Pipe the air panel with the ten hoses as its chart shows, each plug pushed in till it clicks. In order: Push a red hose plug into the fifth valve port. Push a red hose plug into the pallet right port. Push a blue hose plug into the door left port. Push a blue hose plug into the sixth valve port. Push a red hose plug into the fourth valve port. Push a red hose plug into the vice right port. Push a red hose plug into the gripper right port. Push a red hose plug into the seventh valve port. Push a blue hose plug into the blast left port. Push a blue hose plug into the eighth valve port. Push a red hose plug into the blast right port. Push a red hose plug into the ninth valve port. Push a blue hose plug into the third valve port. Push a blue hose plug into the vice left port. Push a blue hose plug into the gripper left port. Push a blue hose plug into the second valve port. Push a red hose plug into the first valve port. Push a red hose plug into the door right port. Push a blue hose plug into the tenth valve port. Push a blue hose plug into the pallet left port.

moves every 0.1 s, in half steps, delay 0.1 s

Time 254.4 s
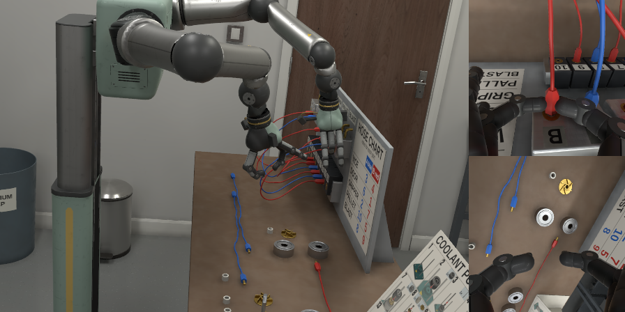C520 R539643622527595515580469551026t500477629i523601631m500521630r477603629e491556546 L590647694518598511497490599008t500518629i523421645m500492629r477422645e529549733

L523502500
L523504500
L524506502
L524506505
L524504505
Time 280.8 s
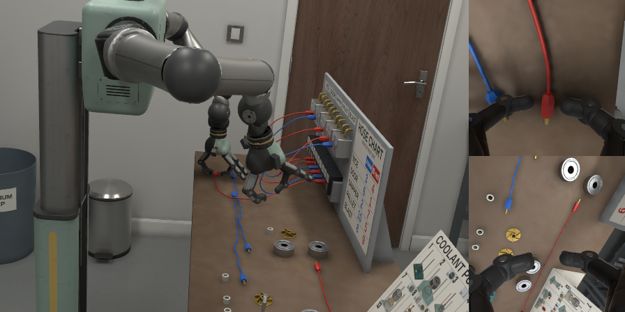C520 R538643584527595515580469552026t500477629i523601631m500521630r477603629e490556508 L504702756505600501402505519026t500523629i523397629m500479631r477397629e455579786

L499506498m500505500
Lm500505500
L500502500m500505500
Lt500498502m500504501
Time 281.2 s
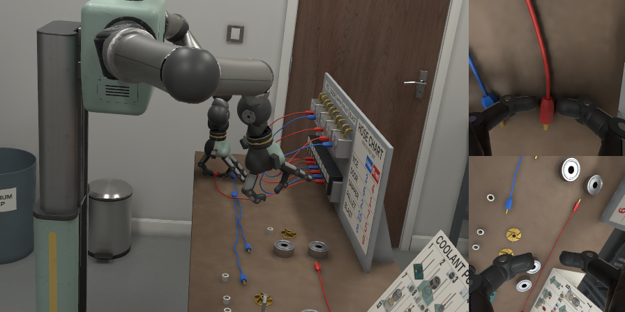C520 R538644584527595515580469552026t500477629i523601631m500521630r477603629e490556508 L504703756505600501402504519017t500518627i523397629m500484630r477397629e455579786

L500504500m500505500
Lt500497501m500505500
Lt500498499i500501501m500507497r500502501
L497502499t500491495i500504503m500516490r500505504
L497502499t500486491i500506505m500524482r500506505
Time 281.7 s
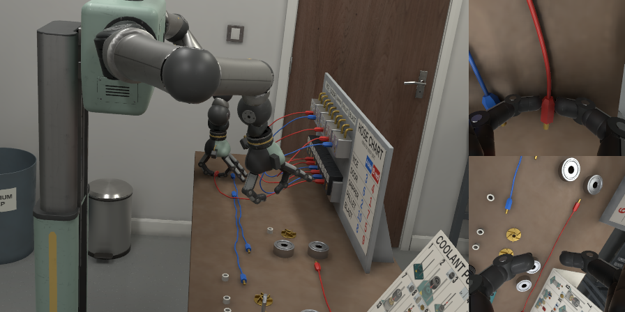C520 R538644584527595515580469552026t500477629i523601631m500521630r477603629e490556508 L504703756505600501402504519011t500517628i523398630m500488630r477399630e455580786

L497502499t500485491i500506505r500506505
L497502499t500484491i500506505m500524483r500506505
L497504499i500506505m500524484r500507505
Li500506505
